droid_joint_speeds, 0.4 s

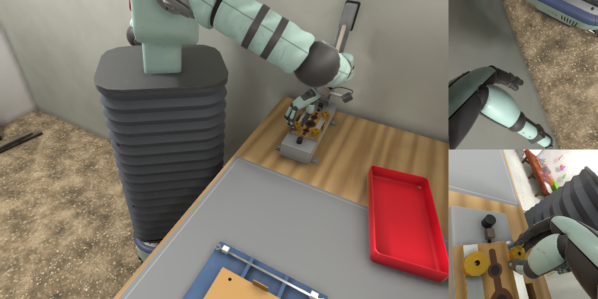R joints 60 41 -76 81 138 -116 -94, 376 -190 838, 0 1 -100, -100 -2 0, 17, tips 12 25 104, 20 54 105, 6 55 105. L joints -28 10 0 51 0 -30 0, -102 383 500, -68 30 -67, -70 0 71, 81, tips 13 10 103, 18 -89 104, 3 -89 105. Torso joints 311. Base. Camera -2 -906 1366, 15 75 -64, 98 -17 3

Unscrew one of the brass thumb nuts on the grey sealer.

[-0.07, 0.08, 0.07, 0.00, 0.01, 0.21, 0.17, 0.76, -0.003, -0.041, 0.012, 0.004, 0.023, 0.007, 0.001, 0.027, 0.010, 0.00, 0.00, 0.00, 0.00, 0.00, 0.00, 0.00, 0.00, 0.000, 0.000, 0.000, 0.000, 0.000, 0.000, 0.000, 0.000, 0.000, 0.000, 0.000, 0.000, 0.000]
